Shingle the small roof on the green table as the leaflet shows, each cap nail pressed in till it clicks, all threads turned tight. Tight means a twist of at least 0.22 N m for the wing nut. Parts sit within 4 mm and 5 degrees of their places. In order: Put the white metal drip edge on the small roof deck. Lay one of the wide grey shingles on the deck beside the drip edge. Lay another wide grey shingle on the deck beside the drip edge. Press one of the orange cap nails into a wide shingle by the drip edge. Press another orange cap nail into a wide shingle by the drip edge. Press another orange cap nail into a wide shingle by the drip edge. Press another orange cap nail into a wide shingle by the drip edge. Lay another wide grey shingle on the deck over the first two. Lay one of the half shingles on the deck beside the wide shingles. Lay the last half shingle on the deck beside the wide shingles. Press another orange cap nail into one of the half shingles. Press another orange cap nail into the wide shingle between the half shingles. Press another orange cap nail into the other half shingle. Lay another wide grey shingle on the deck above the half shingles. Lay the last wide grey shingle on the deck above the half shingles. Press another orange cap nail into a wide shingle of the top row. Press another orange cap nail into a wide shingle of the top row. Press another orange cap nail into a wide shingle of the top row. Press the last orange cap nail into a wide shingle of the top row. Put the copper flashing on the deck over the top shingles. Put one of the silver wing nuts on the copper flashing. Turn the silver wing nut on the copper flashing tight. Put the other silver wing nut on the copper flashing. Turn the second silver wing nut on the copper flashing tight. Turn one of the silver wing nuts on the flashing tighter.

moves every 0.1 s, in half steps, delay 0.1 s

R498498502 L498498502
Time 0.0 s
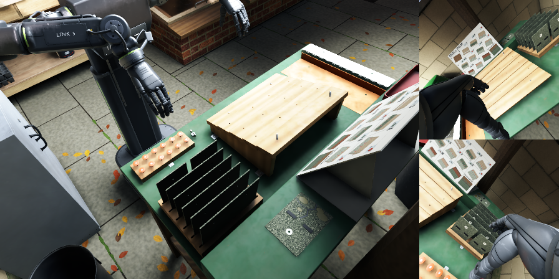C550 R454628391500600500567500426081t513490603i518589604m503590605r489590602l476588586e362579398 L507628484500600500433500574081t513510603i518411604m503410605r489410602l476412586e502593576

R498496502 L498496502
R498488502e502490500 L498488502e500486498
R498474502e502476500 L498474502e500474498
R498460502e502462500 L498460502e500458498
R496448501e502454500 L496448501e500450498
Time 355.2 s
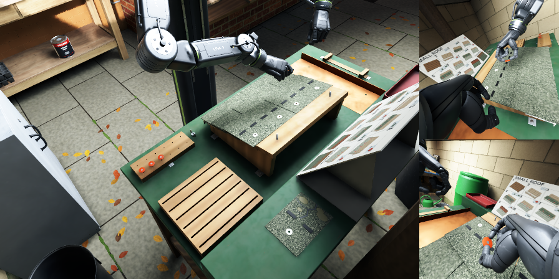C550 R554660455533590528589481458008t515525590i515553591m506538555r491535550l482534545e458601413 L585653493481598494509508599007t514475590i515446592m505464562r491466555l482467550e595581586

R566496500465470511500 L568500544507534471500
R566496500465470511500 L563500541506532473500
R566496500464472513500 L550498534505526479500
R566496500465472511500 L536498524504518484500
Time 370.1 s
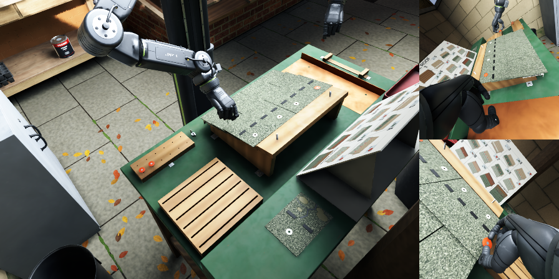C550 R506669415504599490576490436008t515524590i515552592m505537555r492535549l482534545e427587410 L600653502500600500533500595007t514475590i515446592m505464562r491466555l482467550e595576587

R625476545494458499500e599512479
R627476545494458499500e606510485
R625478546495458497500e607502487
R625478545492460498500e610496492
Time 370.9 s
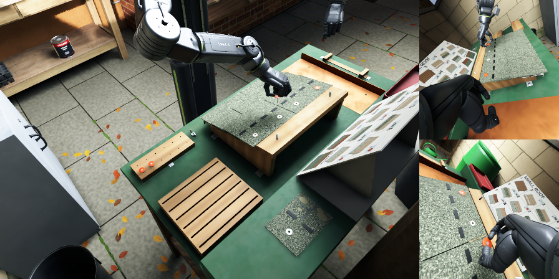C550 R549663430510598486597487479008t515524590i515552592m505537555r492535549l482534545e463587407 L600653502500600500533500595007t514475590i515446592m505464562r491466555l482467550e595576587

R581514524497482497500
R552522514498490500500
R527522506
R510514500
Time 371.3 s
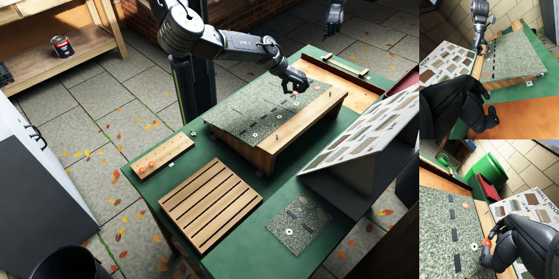C550 R561666433512598485598486488008t515524590i515552592m505537555r492535549l482534545e474589411 L600653502500600500533500595007t514475590i515446592m505464562r491466555l482467550e595576587

hold
R498502500500500498500
hold
hold
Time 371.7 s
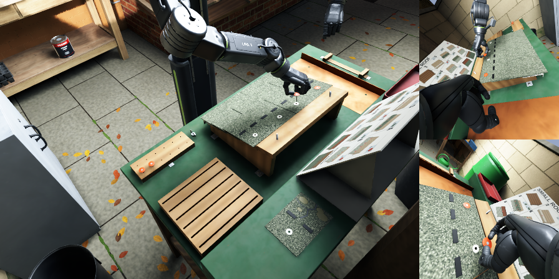C550 R561667433512598485598486488008t515524590i515552592m505537555r492535549l482534545e474590411 L600653502500600500533500595007t514475590i515446592m505464562r491466555l482467550e595576587

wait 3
R496498499
R494498499
hold
hold
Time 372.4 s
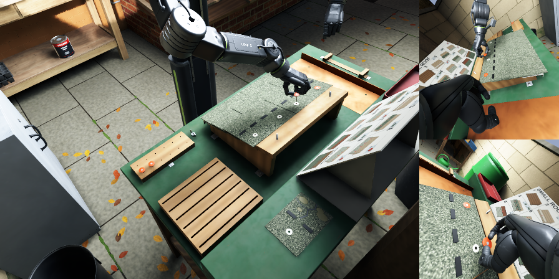C550 R561667433512598485598486488008t515524590i515552592m505537555r492535549l482534545e474590411 L600653502500600500533500595007t514475590i515446592m505464562r491466555l482467550e595576587

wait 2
R498500502
R498502502498500498500
R498506500
R498510500498500498500
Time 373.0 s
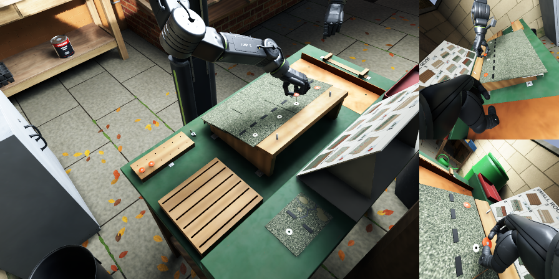C550 R561667433513598485598485488008t515524590i515552592m505537555r492535549l482534545e474591411 L600653502500600500533500595007t514475590i515446592m505464562r491466555l482467550e595576587

R498512500
R498512500i501496497
R498510500
R498510498
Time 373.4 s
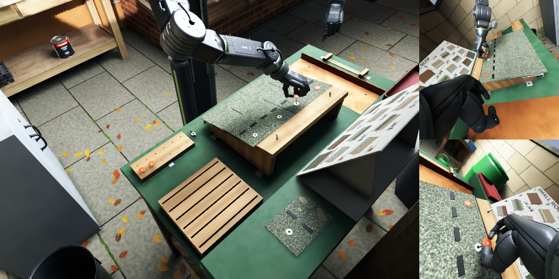C550 R561669433514598485598484488008t515524590i516552591m505537555r492535549l482534545e474592412 L600653502500600500533500595007t514475590i515446592m505464562r491466555l482467550e595576587

R498508498
R498508500
R498506500
R498506500
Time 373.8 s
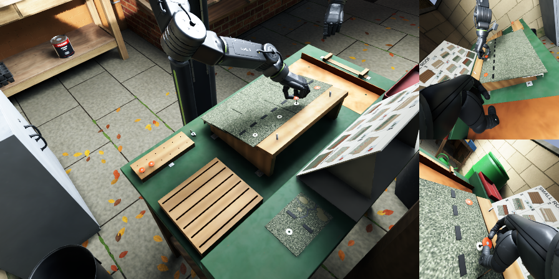C550 R562671432514598485598484488008t515524591i516552591m505537555r492535549l482534545e474593413 L600653502500600500533500595007t514475590i515446592m505464562r491466555l482467550e595576587

hold
hold
hold
R498508500t501505499i500495499
R500516498m500499501r500500501l500500501
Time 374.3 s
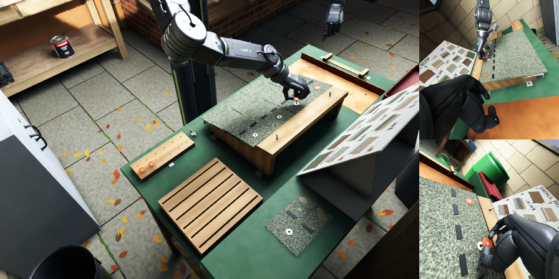C550 R562671432514598485598484488008t515524591i516552591m505537555r492535549l482534545e474594413 L600653502500600500533500595007t514475590i515446592m505464562r491466555l482467550e595576587

R501524496502500500500m500499502r500500502
R501530496i500496498m500499503l500500502
R501532494502500502500t500505498m500500502e514512511
R501532494e514512511
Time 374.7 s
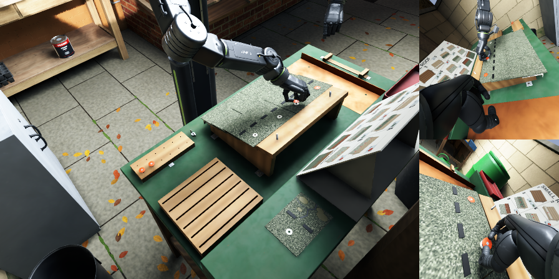C550 R562674432514598485598485488007t515525590i515552591m505536558r492535551l482534546e475596414 L599653502500600500533500595007t514475590i515446592m505464562r491466555l482467550e595576587

R501530494t500504499i501495499r500499501
R501522496m500500501
Rl501499501
hold
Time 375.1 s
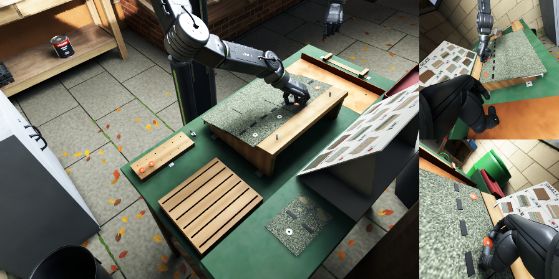C550 R562677432513598485598485488007t515525589i515553590m505536559r492534552l482534547e476596415 L599653502500600500533500595007t514475590i515446592m505464562r491466555l482467550e595576587

hold
R498508500t500503500i500496500
R498502500t500501500i500499500
R496498499t500499500i500501500
Rt500498500
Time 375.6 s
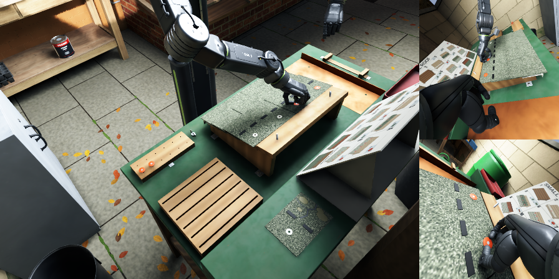C550 R562676432513598486598485488007t515525590i515553590m505536559r492534552l482533548e476596415 L600653502500600500533500595007t514475590i515446592m505464562r491466555l482467550e595577587

R498496502t500497500i500503500
R496494501t500497500
R495488503t499493502i499509501
R493480503t499490501i498512501m500500502r500500502l500500501
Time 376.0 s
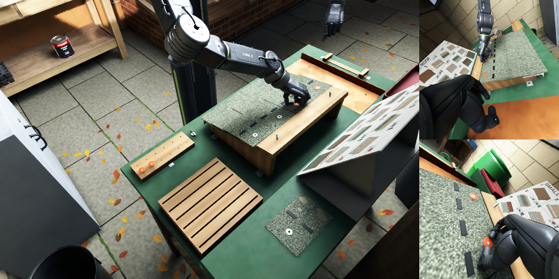C550 R562676432512598486598486488011t514522590i515554590m505536559r492534552l482533548e475596415 L600653502500600500533500595007t514475590i515446592m505464562r491466555l482467550e595576587

R484468500500504500500i498513501m500500503
R466460496502508500500t500501500i499505500
R438470486502516500500i500497500r500500502l500500501e446484476
R410482474504524499500m500500501l500500501e424490475
